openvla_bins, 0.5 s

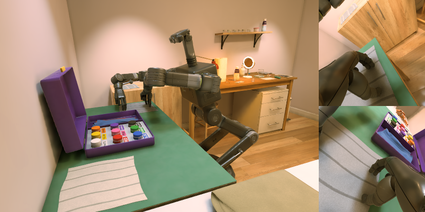R -262 11 1381, 4 96 29, 31 27 -91, 58, tips 15 9 124, 24 82 125, 7 82 125, -10 40 66, -21 39 60. L -81 -14 1434, 4 95 32, 31 29 -91, 57, tips 15 -11 124, 23 -82 125, 6 -84 125, -10 -40 66, -21 -39 59. Base. Camera 440, -4 -95 -31

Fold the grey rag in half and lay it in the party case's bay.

128 128 128 128 128 128 90 129 134 127 127 121 128 128 121 127 128 128 128 128 128 128 128 129 127 129 128 129 75 129 119 127 128 136 127 128 136 127 128 128 128 128 128 127 128 128 128
